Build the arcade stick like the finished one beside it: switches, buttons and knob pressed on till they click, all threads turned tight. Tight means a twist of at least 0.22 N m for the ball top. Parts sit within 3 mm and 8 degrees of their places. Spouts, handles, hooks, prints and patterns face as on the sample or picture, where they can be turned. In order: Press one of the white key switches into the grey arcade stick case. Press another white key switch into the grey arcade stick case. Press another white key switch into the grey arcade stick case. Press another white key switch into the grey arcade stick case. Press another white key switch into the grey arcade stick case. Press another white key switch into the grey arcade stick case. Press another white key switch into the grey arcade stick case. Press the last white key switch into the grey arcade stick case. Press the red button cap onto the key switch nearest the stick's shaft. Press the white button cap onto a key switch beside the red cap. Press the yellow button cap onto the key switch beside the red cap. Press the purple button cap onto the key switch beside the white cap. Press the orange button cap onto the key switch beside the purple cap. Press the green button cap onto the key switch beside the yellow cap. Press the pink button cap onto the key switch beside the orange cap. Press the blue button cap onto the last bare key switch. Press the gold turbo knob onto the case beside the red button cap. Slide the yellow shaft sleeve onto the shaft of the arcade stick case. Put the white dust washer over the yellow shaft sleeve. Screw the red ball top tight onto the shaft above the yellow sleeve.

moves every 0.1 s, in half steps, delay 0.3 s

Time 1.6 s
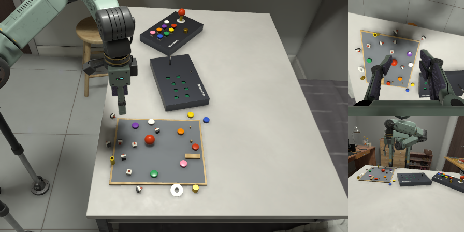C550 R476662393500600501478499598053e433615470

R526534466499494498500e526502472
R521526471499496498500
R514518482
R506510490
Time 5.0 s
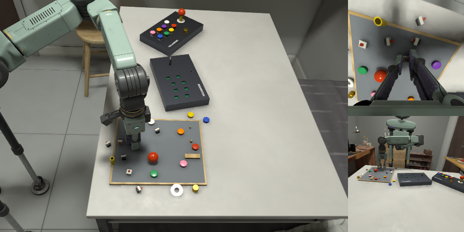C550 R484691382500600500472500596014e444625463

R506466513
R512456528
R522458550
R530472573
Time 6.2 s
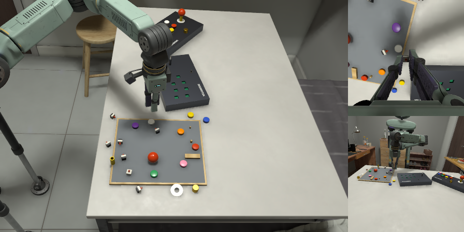C550 R499681417500600500472500596013e432626477

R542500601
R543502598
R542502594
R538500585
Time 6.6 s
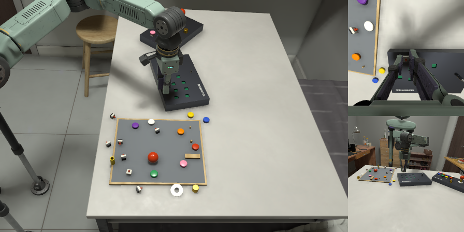C550 R509681440499600500473500596013e429628480

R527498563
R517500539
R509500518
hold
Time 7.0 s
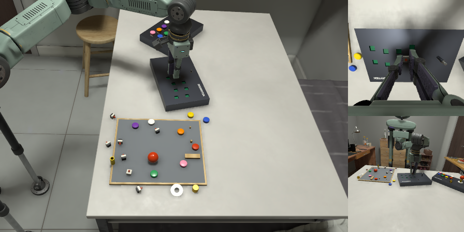C550 R516681456500600500472500596013e429630480

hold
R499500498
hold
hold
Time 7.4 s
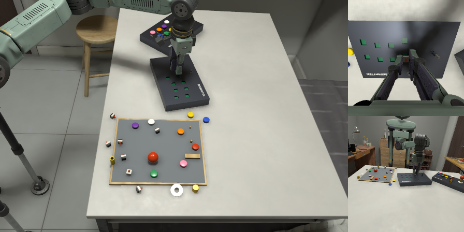C550 R517681457500600500473500596013e430630480

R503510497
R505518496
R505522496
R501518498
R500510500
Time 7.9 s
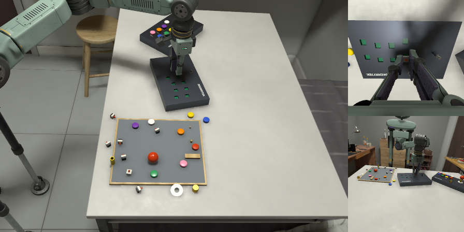C550 R517683457500600500473500596013e430631480

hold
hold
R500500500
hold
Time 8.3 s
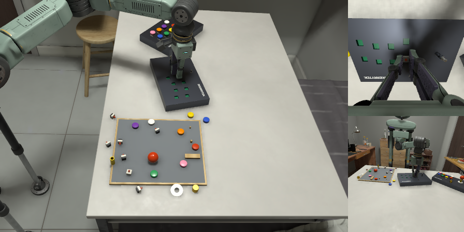C550 R517685457500600500472500596013e430633480

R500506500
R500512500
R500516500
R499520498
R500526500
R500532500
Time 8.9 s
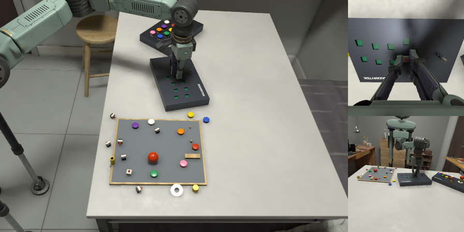C550 R517686457500600500472500596013e430633480

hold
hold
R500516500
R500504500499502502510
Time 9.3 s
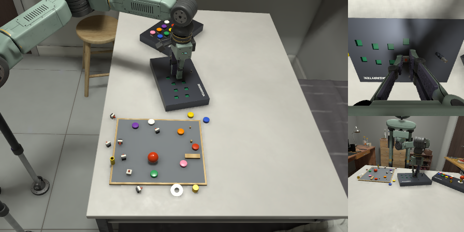C550 R517686457501600501472500596014e430633480

R499502498498502501508
R499498498500500500500
hold
hold
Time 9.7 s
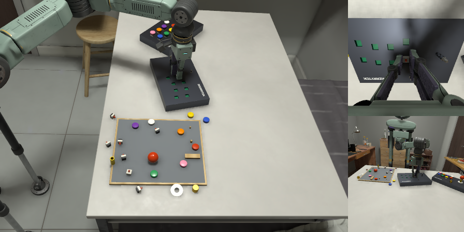C550 R517686457500600500473500596021e430633480

hold
R500490500
R499480496500498500500
R494470479500492500500
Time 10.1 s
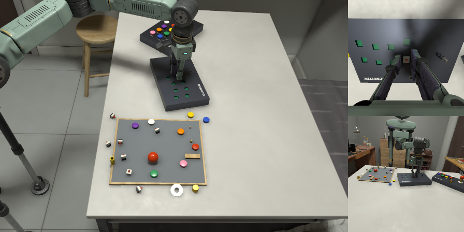C550 R517686456500600500473500596022e430633480

R484470457500486500505
R474480426500476500500
R467494408500468500500
R463500394498466501500e505478488
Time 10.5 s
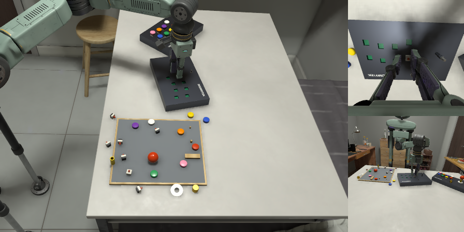C550 R515680450500600500466500594024e430630480

R462502392498464501500
R461504388498462501500
R462504390498462501500
R461504388499462502500
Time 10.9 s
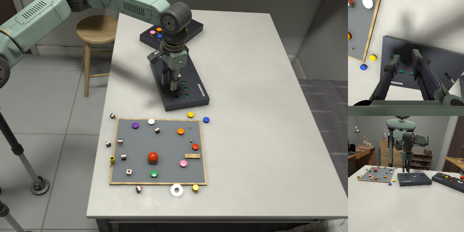C550 R508680431501600500446500584027e431625478

R461504388501462502500
R461506388500462500500
R461504388498462501500e540506462
R462504392498464501500e543514459
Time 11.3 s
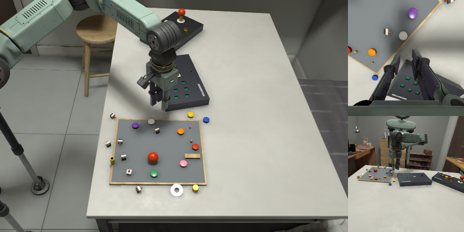C550 R500681409500600500426500567027e435622472

R464504392498464501500e542502449
R461504388500462500500e542494441
R462506392500462500500e546512440
R463510396498464501500e545516438
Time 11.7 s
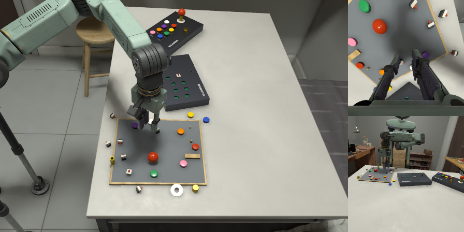C550 R492682386500600500411500545027e444621462

R467512403498468501500
R474510426500476500500
R483508451500484500500
R494504479498490501500
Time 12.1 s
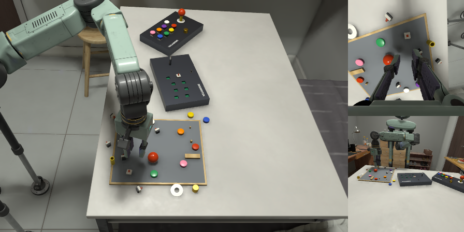C550 R484684364500600500402500521027e452622449

R498502494
R500500500
hold
hold
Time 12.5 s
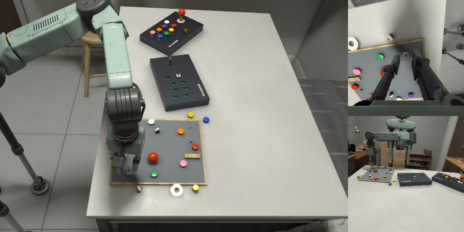C550 R482685358500600500401500513027e455622444

R501506502
R501514502500496500500
R501522502500494500500
R500528500
R500524500500498500500
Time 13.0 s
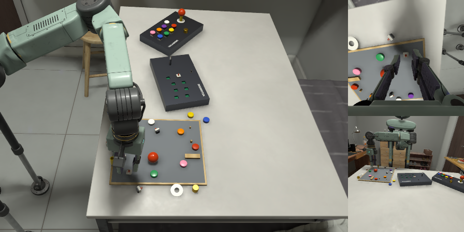C550 R482685358500600500401500513027e455623444

R500518500500498500481
R500508500
R500504500
hold
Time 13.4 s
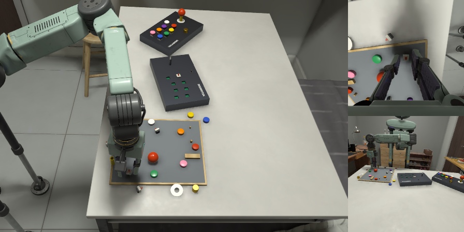C550 R482690358500600500401500510027e455624444

hold
R501492504
R503482510
R508472529500496500500
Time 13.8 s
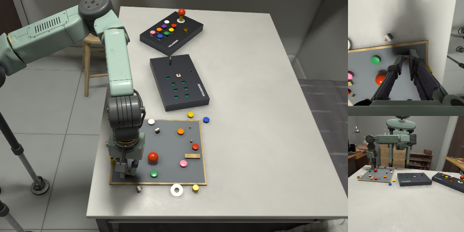C550 R482691358500600500400500510014e455625444

R514468552500494500500
R521474579500490500500
R526482595500490500500
R526490603500488500500
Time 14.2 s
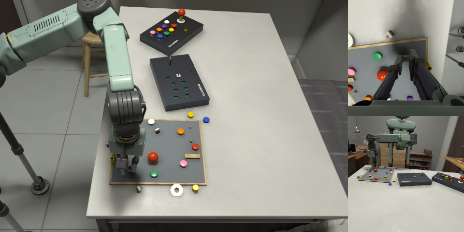C550 R483687362500600500400500508013e452622449

R525494601500488500500
R526496603502488499500
R528496604502488501500
R528496604502488501500
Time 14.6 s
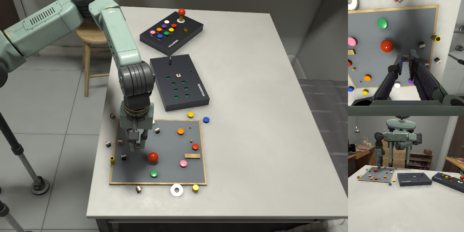C550 R488683381500600499400500500013e444622463

R528494602500490500500
R527494607500488500500
R527494607500488500500
R528498602502488499500
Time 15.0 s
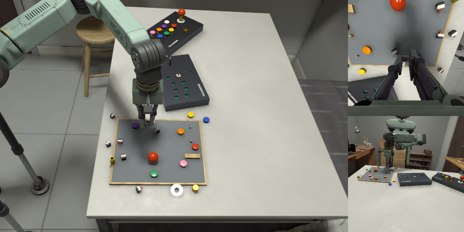C550 R494683403500600500400500492013e435623473

R528498602502488499500
R526498603502488499500
R526498605502488499500
R527498598500490500500
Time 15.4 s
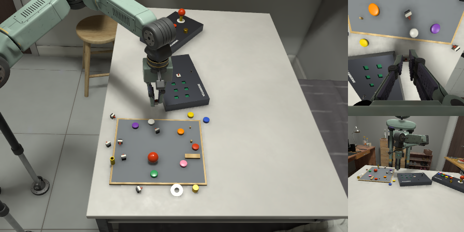C550 R500682424500600499401500484013e428625480

R524498589500490500500
R518500568
R510500545502496499500
R505500519
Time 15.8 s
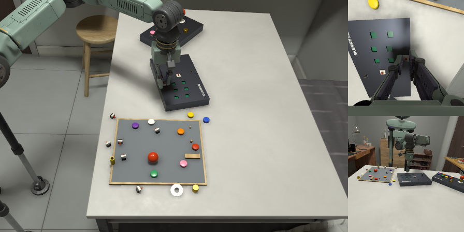C550 R506681445499600499403499476013e424627483

R502500506502498499500
hold
hold
hold
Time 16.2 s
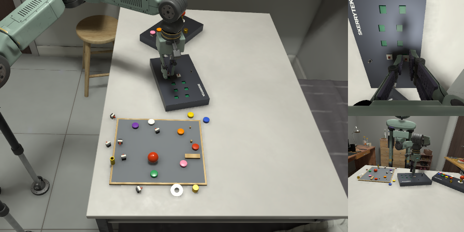C550 R508681453500600499404499473013e423627484

R502508501
R504518505499500498500
R504522505
R501518502
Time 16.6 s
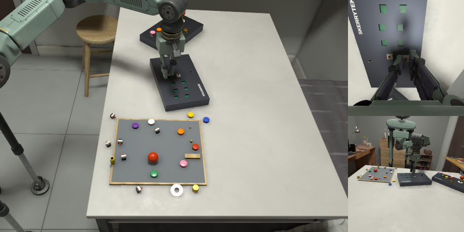C550 R508682453500600500404500473013e423627484

R500510500
hold
hold
hold
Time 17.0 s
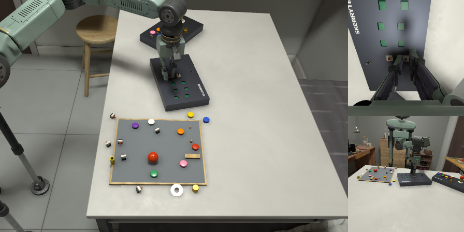C550 R508685454501600500404501473013e423629485

R500506500
R500512500
R500516500
R500522500
R500528500
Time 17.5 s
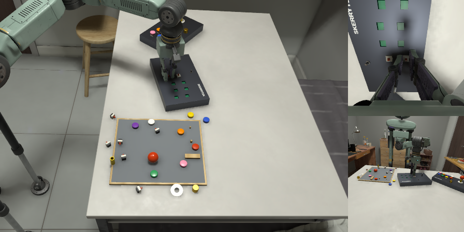C550 R508686454501600500404501473013e423629485

R500532500
R500534500499500502500
hold
hold
